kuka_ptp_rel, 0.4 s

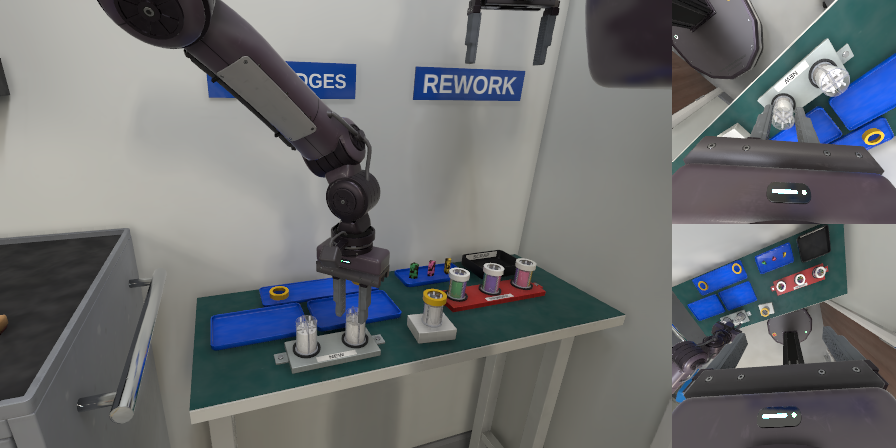R joints 153 -5 -137 100 -25 54 -160, 443 30 496, 0 0 -100, 0 -100 0, 110. L joints 48 66 -95 106 -48 -26 87, 322 293 83, 2 -2 -100, 54 84 -1, 32. Torso joints 925. Base. Camera -216 367 439, 94 -8 -34, -8 -100 2

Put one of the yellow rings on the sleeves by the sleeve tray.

R: PTP_REL {A1 -0.09, A2 -0.03, A3 -0.11, A4 -0.13, A5 0.03, A6 0.04, A7 -0.09}
L: PTP_REL {A1 2.07, A2 0.22, A3 2.87, A4 1.00, A5 -4.32, A6 0.99, A7 4.68}
L: GRIP(51.7)
